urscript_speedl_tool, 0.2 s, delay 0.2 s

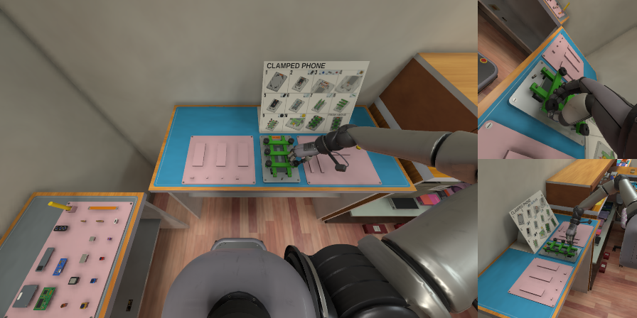R 227 548 311, 0 100 0, -98 0 19, 16, tips 6 26 104, 21 53 105, 6 55 105, -8 34 49. Base. Head 0 59. Camera 603, 0 86 52, 100 0 0

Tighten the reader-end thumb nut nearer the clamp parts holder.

speedl(in_tool([0.000, 0.000, 0.000, 0.04, 0.00, 0.81]), a=5)
rq_move(254)
set_thumb([0.000, 0.000, 0.000])
set_index([0.000, 0.000, 0.000])
set_middle([-0.003, -0.006, -0.001])
set_ring([0.000, 0.004, -0.006])
set_base([0.000, 0.000, 0.00])
set_head([0.00, 0.00])
